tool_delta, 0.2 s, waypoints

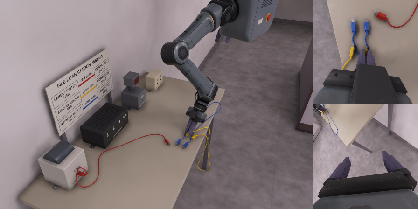R 468 701 1790, -38 78 -49, -50 27 82, 94. L 168 905 1037, -39 85 -36, -69 0 73, 8. Base. Camera 1708, 0 58 82, 100 0 0

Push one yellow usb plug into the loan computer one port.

R500500500 L511504495500500500492 B500500500
